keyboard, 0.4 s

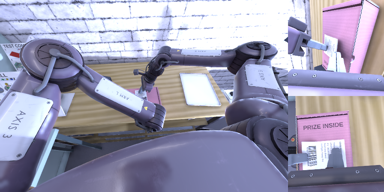R -25 517 381, -42 91 -4, -10 0 100, 0. L -14 508 299, -8 61 78, 6 79 -61, 0. Base. Head -18 56. Camera 609, 0 83 56, 100 0 0

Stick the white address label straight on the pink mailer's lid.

R> f5 s1 L> x1
